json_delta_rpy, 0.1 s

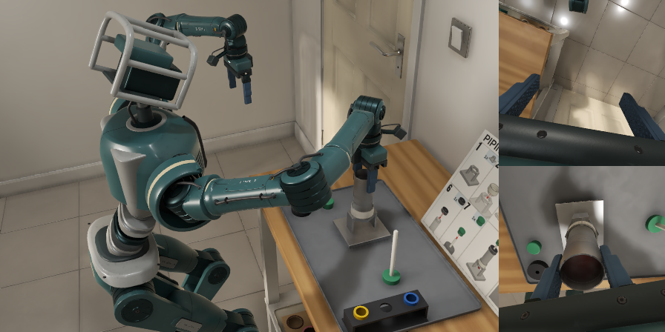R 490 -287 952, -1 0 -100, 1 -100 0, 49. L 362 206 1024, 0 0 -100, 0 100 0, 110. Base. Camera -155 -1205 1805, 28 77 -58, 91 -40 -8

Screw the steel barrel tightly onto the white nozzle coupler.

{"right": {"rotation": {"roll": 0.1, "pitch": 0.0, "yaw": -12.0}, "grip": 0.39}}
